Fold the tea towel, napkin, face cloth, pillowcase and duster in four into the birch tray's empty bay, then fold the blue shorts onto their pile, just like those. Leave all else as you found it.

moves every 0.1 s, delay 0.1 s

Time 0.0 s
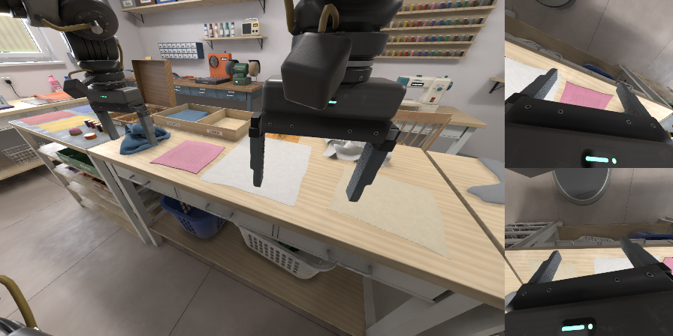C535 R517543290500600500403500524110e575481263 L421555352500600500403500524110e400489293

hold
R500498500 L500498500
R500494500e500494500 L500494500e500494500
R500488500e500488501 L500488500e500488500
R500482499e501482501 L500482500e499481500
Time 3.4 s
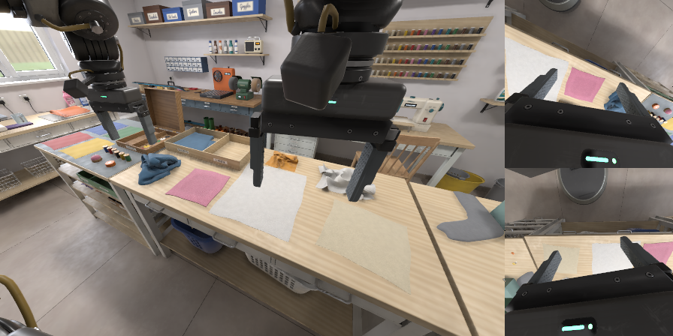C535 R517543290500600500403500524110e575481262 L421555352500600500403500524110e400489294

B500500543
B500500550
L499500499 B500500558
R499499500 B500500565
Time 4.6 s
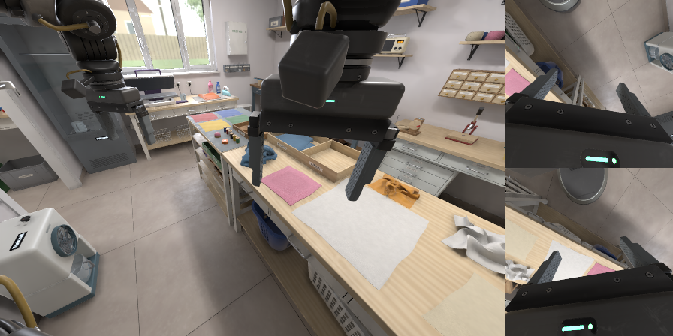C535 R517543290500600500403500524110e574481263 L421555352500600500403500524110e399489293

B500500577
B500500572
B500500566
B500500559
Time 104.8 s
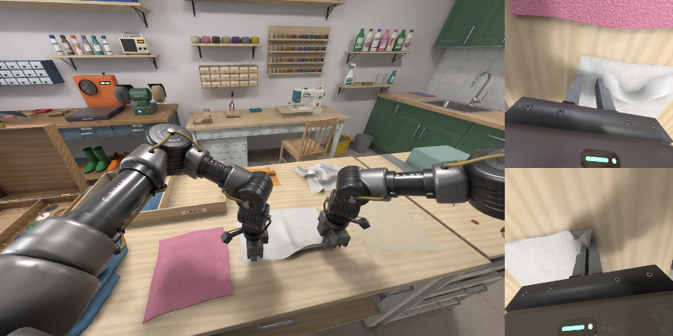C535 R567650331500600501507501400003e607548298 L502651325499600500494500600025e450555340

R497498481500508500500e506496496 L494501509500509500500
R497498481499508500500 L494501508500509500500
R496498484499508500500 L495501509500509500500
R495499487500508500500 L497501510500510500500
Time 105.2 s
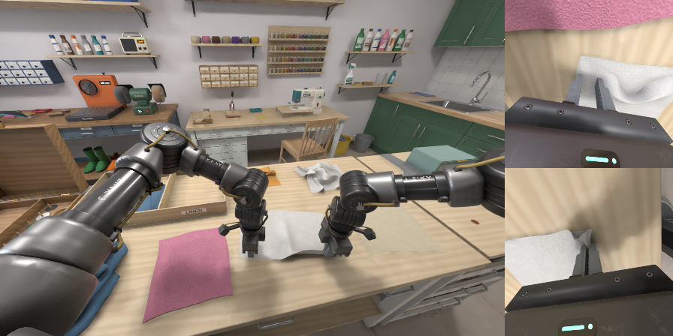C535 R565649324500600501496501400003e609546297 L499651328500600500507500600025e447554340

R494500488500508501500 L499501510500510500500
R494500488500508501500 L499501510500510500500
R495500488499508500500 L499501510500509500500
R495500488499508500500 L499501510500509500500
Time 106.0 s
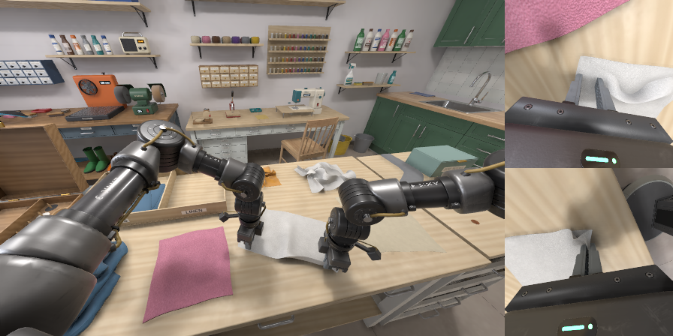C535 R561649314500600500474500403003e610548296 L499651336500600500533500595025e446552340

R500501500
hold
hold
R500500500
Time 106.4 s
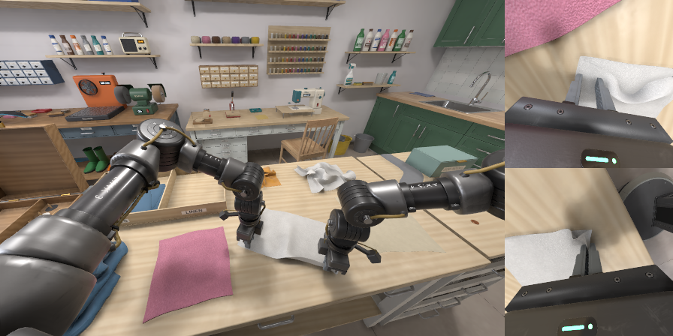C535 R561649313500600500472500404003e610548296 L498651336499600500535500594025e446552340

R499500499 L500501501500501500500
R497500495500503500500 L502501504500504500500
R495500492500506500500 L504501507500507500500
R494500490500508500500 L505501509500509500500
R494500490500508500500 L505501510500510500500
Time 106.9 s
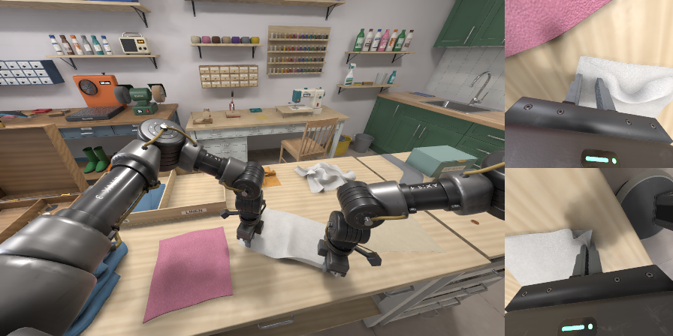C535 R560649311500600500469500405003e610548296 L499651338499600500539500592025e447552340

R494500489500508500500 L504501510500510500500
R494500489500508500500 L504501509500510500500
R494500489500508500500 L504501509500509499500
R495500490499508500500 L505501510500509499500
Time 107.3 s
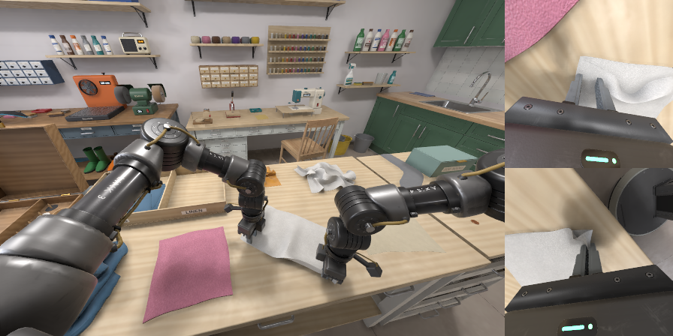C535 R557649307500600501458501409003e609549297 L501651341499600500551500586025e448551340

R494500490499508500500 L506501510500510500500
R494500491500508500500 L507501508500510500500
R493500491500508500500e493498503 L508501507500510500500
R493500491500508500500 L508501507500509500500
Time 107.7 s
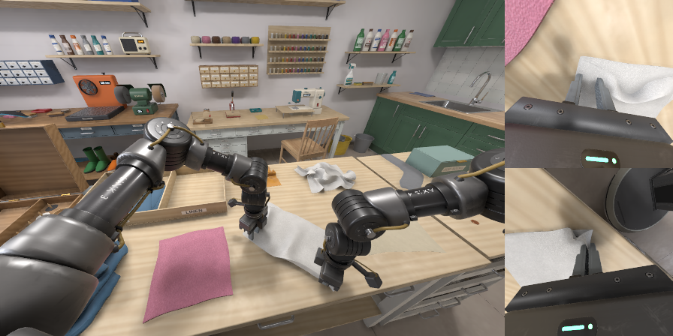C535 R555649303500600500448500414003e607550298 L503651344500600500562500578025e451551339

R493500491500508500500 L508501508500510500500
R493500491500508500500 L508501508500510500500
R493500491500508500500 L509501508500510500500
R493500491500508500500 L509501507500509500500
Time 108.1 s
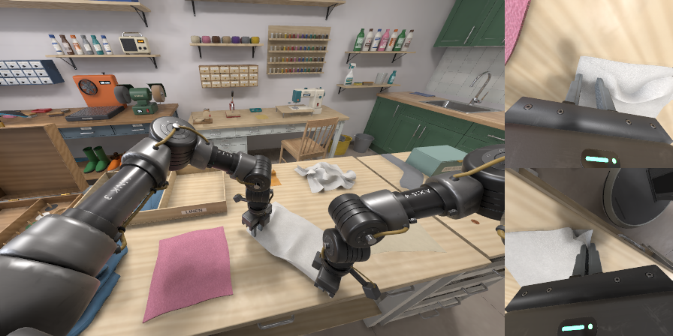C535 R552649300500600500439500421003e605549299 L506651347500600500572500570025e454550339

R493500492500508500500 L510501506500509500500
R493500493499508500500 L511501506500510500500
R493500493499508500500 L512501505500510500500
R493500493500508500500 L512501504500510500500
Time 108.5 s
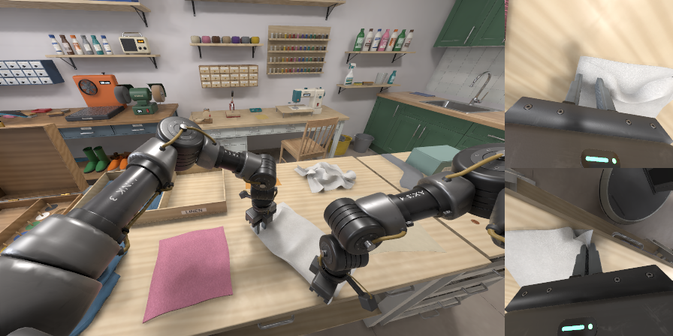C535 R549649296500600500430500429003e601549301 L510651350500600500581500558025e460550337

R493500493500508500500 L512501505500509499500e512498497
R493500493500508500500 L512501505500510499500
R493500493500508500500 L512501505500510500500
R493500493500508500500 L512501504500509500500
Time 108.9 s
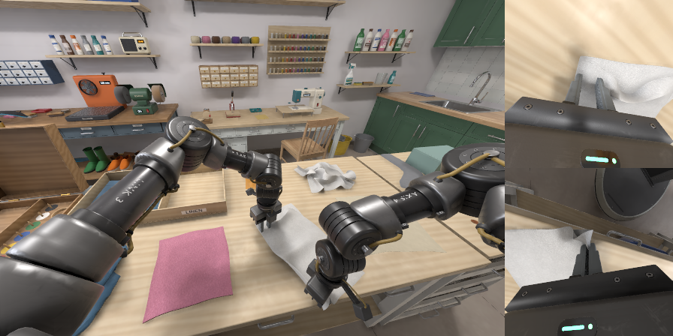C535 R546649294500600500423500436003e598550302 L514651352500600500587500549025e463550336

R493500495500508500500 L513501504500509500500
R492500496500508500500 L512501504500510500500
R492500497500508500500 L513501503500510500500
R492500497500508500500 L513501503500510500500
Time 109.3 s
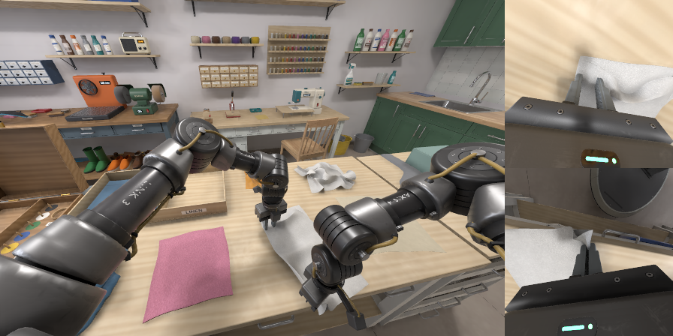C535 R543649291500600500416500445003e595550303 L519651353500600500593500537025e469550335

R492500497500508500500 L513501503500509500500
R492500496500507501500 L513501503500509500500
R494500497500505501500 L513501503500510500500
R496500499500503500500 L512501503500509500500
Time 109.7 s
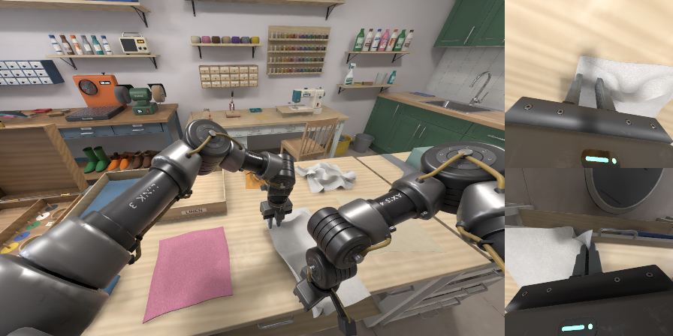C535 R540649290500600500411500455003e591551305 L525651355500600500597500523025e475551332

L508501502500506500500
hold
R500500500
hold
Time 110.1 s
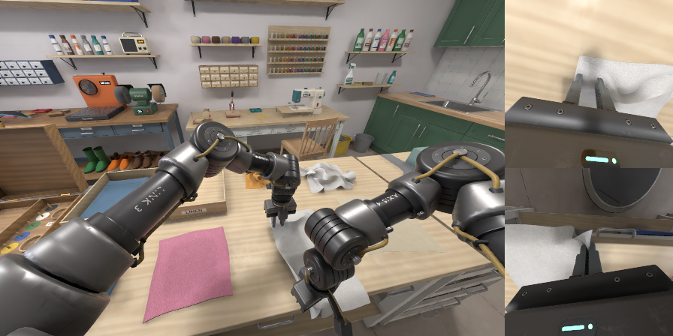C535 R539649290500600500410500457003e590551305 L527651355500600500599500516025e478551331

hold
R501500498500497500500 L501501498
R501500497500493500500 L501501497
R501500496500491500500 L501501495
R501500496500491500500 L501501495
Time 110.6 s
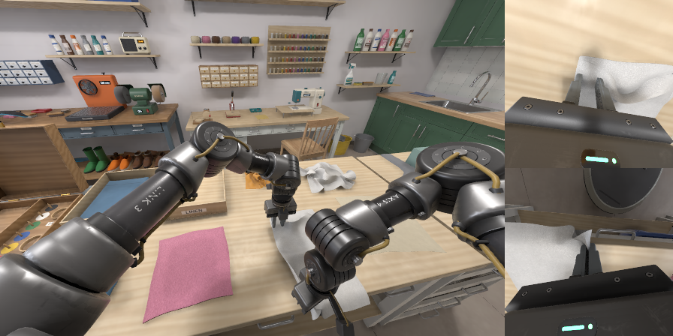C535 R539649289500600500412500453003e590551305 L527651355500600501599500516025e478551331

R500500497500494500500
L500501498
hold
hold
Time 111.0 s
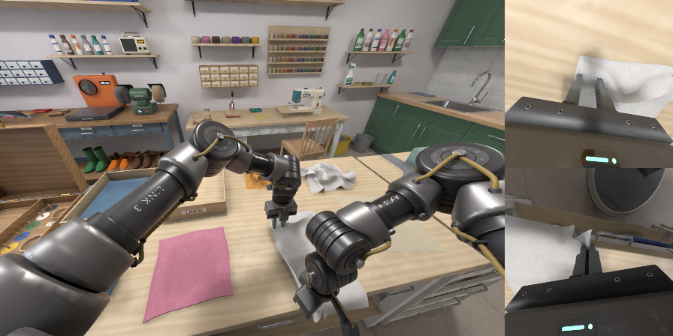C535 R539649288500600500416500446003e590551305 L527651354500600501599500516025e477551331

hold
R499500500500500500507 L500499499
R498499499500500500517 L500497499
R497499499 L500495499
R496499499500500500523 L499494500
R496499499 L499494500
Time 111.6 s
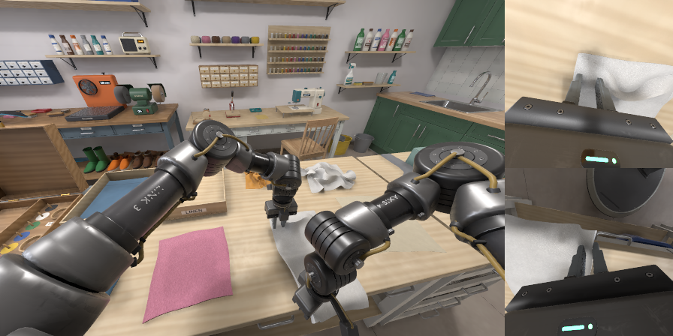C535 R539649288500600500416500446020e589551305 L527650353500600500599500516025e477550331

R497497500500499500507 L499494499500499500509
R500490502500495500500 L498488496500495500500
R502481503500491500507 L495480493500491500517
R503476504500489500500e507474494 L493475491500488500500
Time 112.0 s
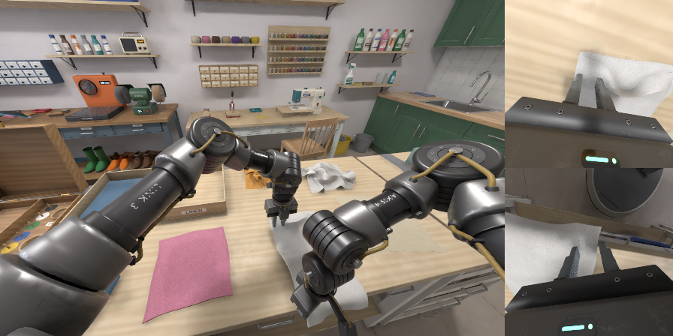C535 R538647288500600500417500444037e588549305 L527647353500600500598500519025e476548331

R503474504500489500506e507473493 L493474490500487500511
R503475505500488500500e508474492 L493474489500487500500
R503477505500489500500 L494476491500488500500
R502485503500493500500 L496485494500492500500
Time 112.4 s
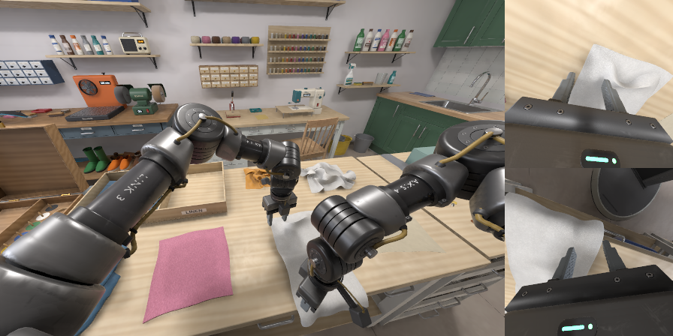C535 R539638290500600500427500432050e591540303 L525637349500600501594500535050e471541332

hold
hold
hold
hold
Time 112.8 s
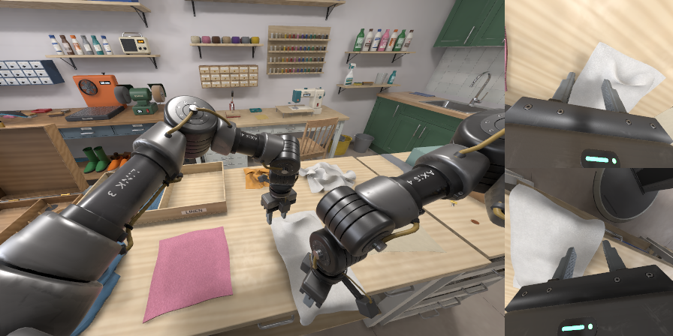C535 R540634291500600500432500427050e592536301 L523633348500600501591499542050e468538332

hold
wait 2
R501498502500499500505 L498499500500499500505
R508492511504496498500 L493492500504495498500
R515484522509493497510 L487484500508490496510
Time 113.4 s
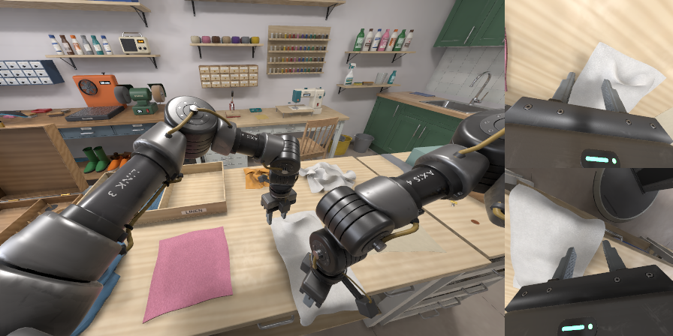C535 R540633291500600501432501427050e592535300 L523633348500600501591499543050e467538333

R518479528512491496500 L483479500511487495500
R519477529512491495505 L482478499511487495505
R519478529512491495500e508476487 L483479499511487495500
R520479530512491495505e506471485 L484479501511487495505
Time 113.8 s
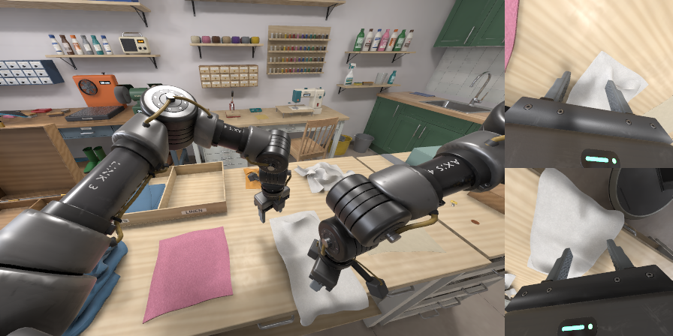C535 R546626300505599514440514421065e596529297 L517626348505599514583488555065e458533334

R520479530512491496500e508473484 L483480501511486495500
R518480529512492496500 L484480500511487494500
R511485526512492495500 L488486500511487493500
R504491525511493493500 L492492501510487491500
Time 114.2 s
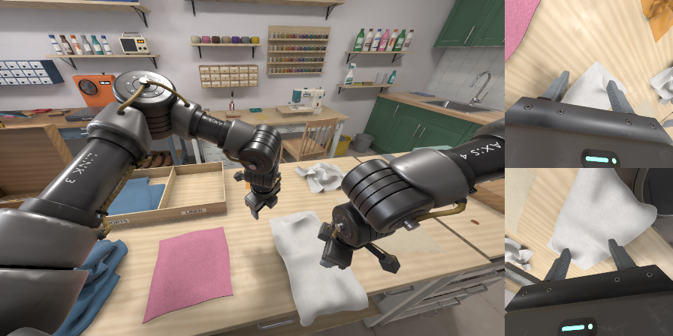C535 R555618314508594533453533418070e600519291 L510617348509594532568470567070e449526333

R498495524511493493500 L495495502510487490500
R497495525512494493500e476492504 L494495502510487489500
R497495523512494493500e473488502 L494495501510487490500
R498494523512494493500e474491503 L495495500510487490500e509491495
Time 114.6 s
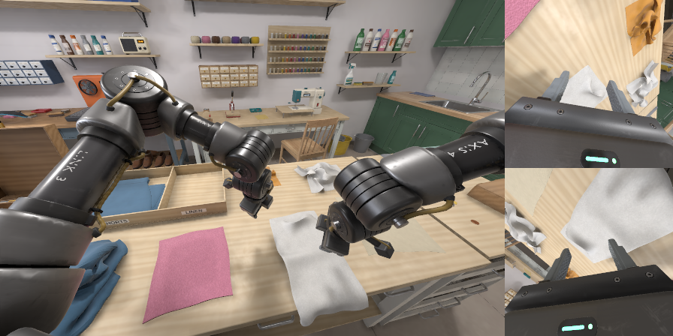C535 R555615322512588546463547420070e594518292 L508615348514588545553454572070e448525332

R498494522511494493500e479498505 L496495500510487490500e517485491
R498495523511494493500e482502506 L496495501510487489500e521485490
R498496523511493493500 L496495501510487489500e526486488
R498495522511494494500 L495495501510488490500e531485486
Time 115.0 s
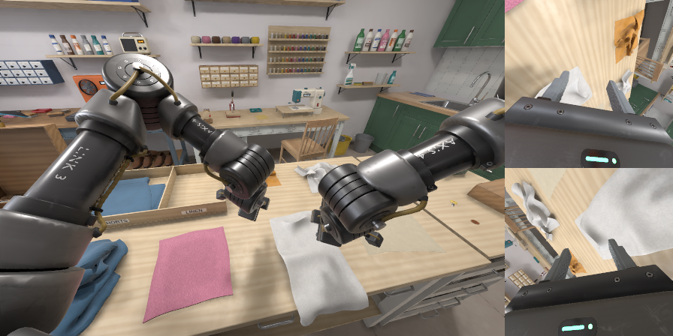C535 R554613331516578560475562426070e585516294 L506613349517578560532438572070e453520330

R498496515508496496500 L497497501506492494500e524489489
L499498500
hold
L499500500500500500500
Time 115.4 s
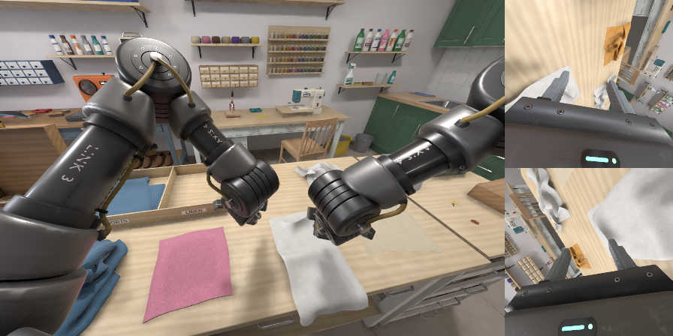C535 R553612338517571569483571431070e581517296 L505612349517571568517430569070e461517326

hold
L500500500
B500500502
B500500508
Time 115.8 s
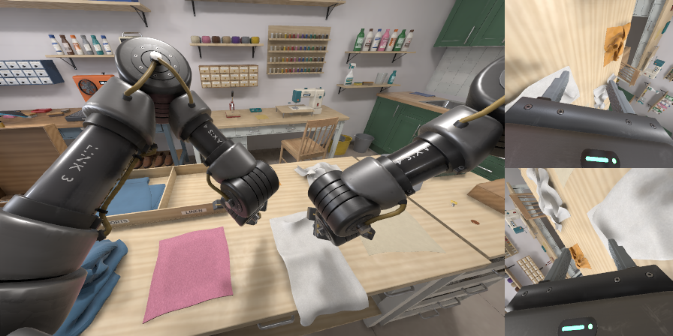C535 R553612337517571569483571431070e581517296 L505612349517571568517430569070e461517326

B500500517
B500500526
L498500500 B500500535
B500500543
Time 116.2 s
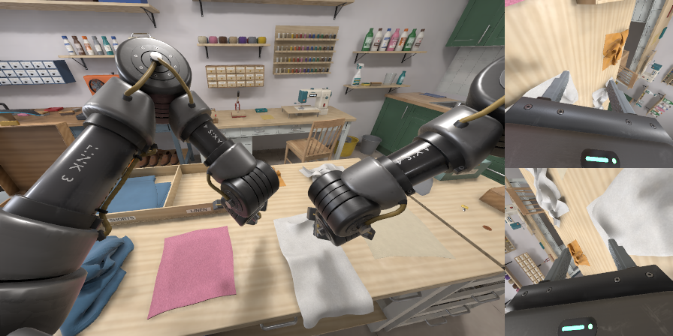C535 R553612337517571569483571431070e581517296 L505612349517571568517430569070e461517326

R499500500 B500500551
L499500500 B500500558
B500500565
R498499500 B500500570
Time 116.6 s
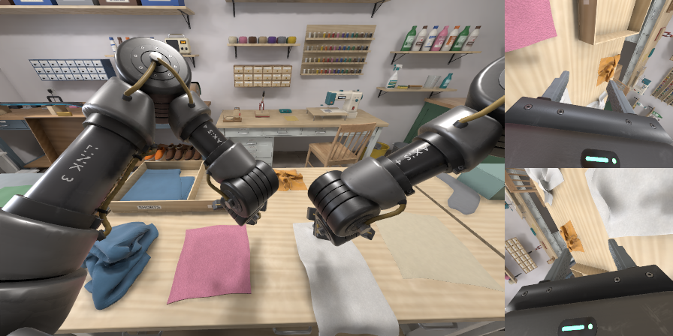C535 R553612337517571569483571431070e580517296 L505612349517571568517430569070e461517326

B500500575
R499499500 L499500499 B500500578
B500500581
R500500500 B500500584
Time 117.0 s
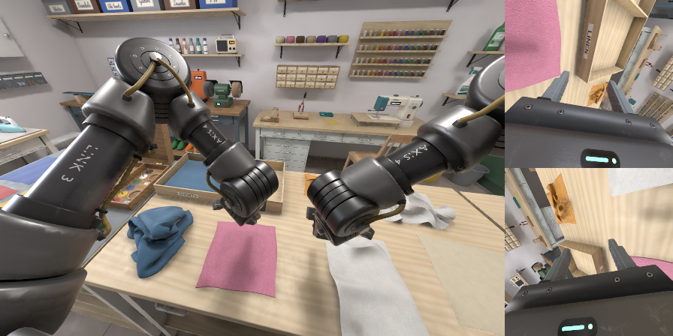C535 R553612337517571569483571431070e580517296 L504612349517571568517430569070e461517326

B500500586
L499499500 B500500585
B500500585
R500500499500499500500 B500500584
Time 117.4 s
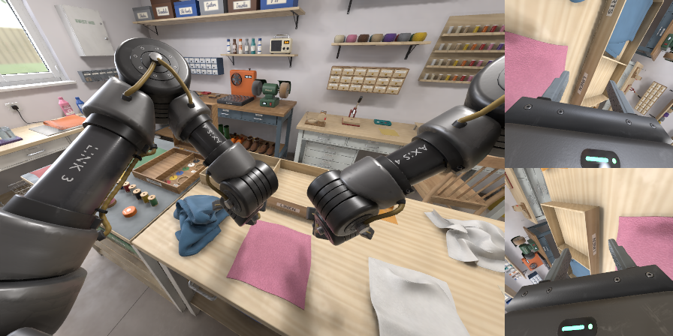C535 R553612338517571569483571431070e581517296 L504612349517571568517430569070e461517326

B500500580
R500500499500500500500 B500500576
B500500573
R500499500 B500500566
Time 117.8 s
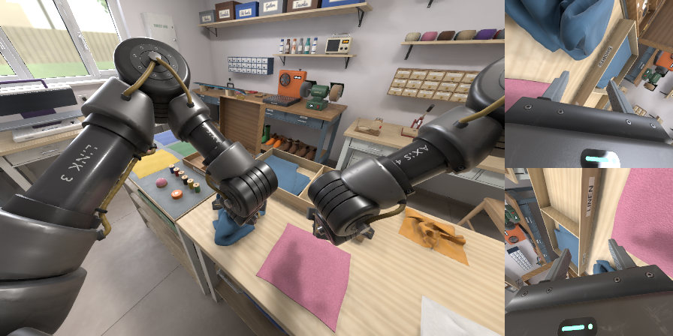C535 R553612338517571569484571431070e581517296 L504612349517571568517430569070e461517326

R501499500 B500500560
L501500499 B500500554
R501500499 B500500545
R501500499 B500500538
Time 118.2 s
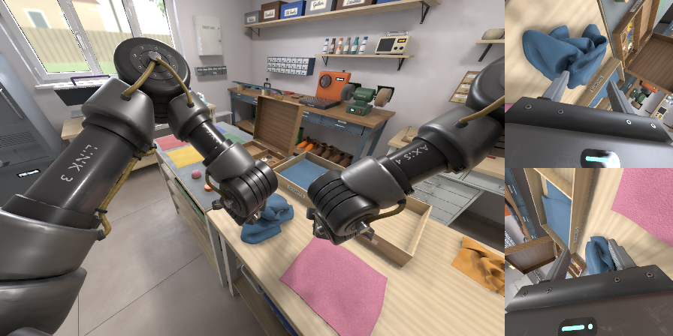C535 R553612338517571569484571431070e581517296 L504612349517571568517430569070e461517326

R501500499 L501500500 B500500529
B500500521
L502500500 B500500511
R502500499 B498500503
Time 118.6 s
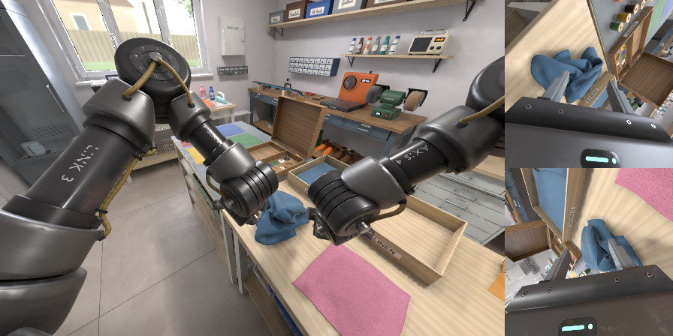C535 R553612337517571569484571431070e581517296 L505612349517571568517430569070e461517326

B492500500
L501499499 B483500499
B473500500
B464500500
